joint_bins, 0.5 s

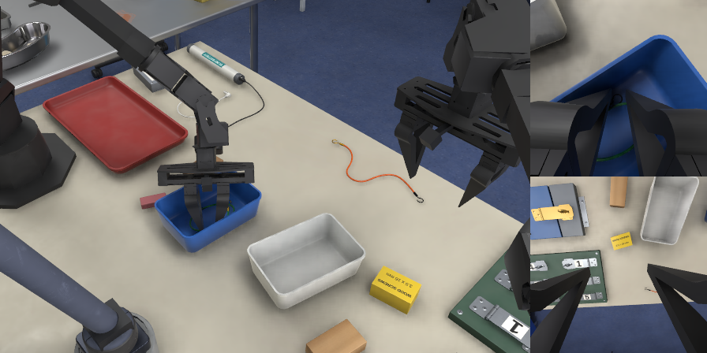R joints 42 12 74 1 95 43, 366 -189 223, -3 0 -100, 1 100 0, 66. L joints 53 18 113 37 49 78, 226 98 16, -30 -35 -89, -77 64 0, 16. Camera -96 -373 635, 51 54 -67, 73 -68 1

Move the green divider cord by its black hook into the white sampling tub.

128 128 128 128 128 128 255 128 128 128 129 128 128 41
